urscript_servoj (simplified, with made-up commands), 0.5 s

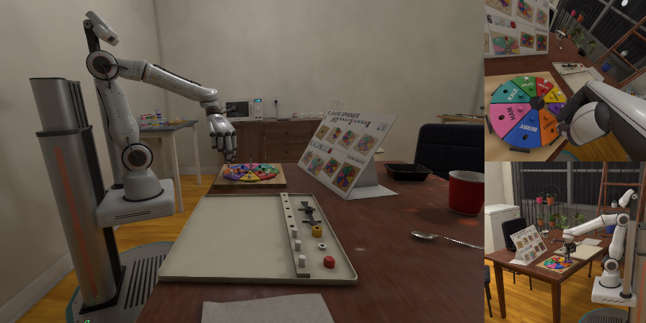R joints -6 -17 130 -65 83 80, 430 -99 89, 1 -3 -100, 15 -99 3, 2, tips 21 53 176, 34 74 178, 8 78 178, -14 61 80, -31 59 73. Torso joints 286. Base. Camera 214 -1045 336, 27 93 -26, 96 -29 -4
servoj([-0.1081, -0.2893, 2.2764, -1.1398, 1.4438, 1.4007])
rq_move(251)
set_thumb([0.021, 0.053, 0.176])
set_index([0.034, 0.074, 0.178])
set_middle([0.008, 0.078, 0.178])
set_ring([-0.014, 0.061, 0.080])
set_little([-0.031, 0.059, 0.073])
set_torso([0.286])
set_base([0.000, 0.000, 0.0000])

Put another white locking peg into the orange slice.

servoj([-0.1208, -0.2777, 2.2793, -1.1145, 1.4381, 1.4115])
rq_move(255)
set_thumb([0.021, 0.061, 0.174])
set_index([0.033, 0.071, 0.177])
set_middle([0.009, 0.073, 0.176])
set_ring([-0.014, 0.061, 0.079])
set_little([-0.030, 0.059, 0.073])
set_base([0.000, 0.000, 0.0001])
